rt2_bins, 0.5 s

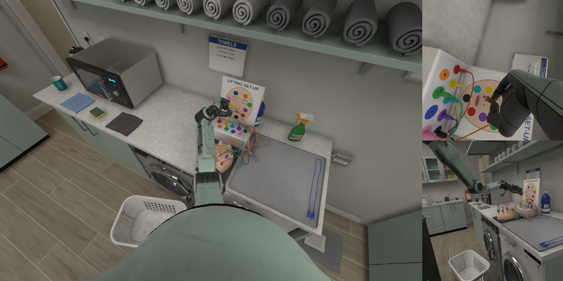R 866 -20 211, 36 -79 -50, 92 39 5, 0, tips 20 46 125, 24 70 133, 8 55 74, -14 53 66. Base. Camera 105 9 912, 60 7 -80, 11 -99 0

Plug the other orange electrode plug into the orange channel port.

0 77 66 147 176 174 122 254 129 134 124 130 122 123 128 128 128 128 127 129 128 128 128
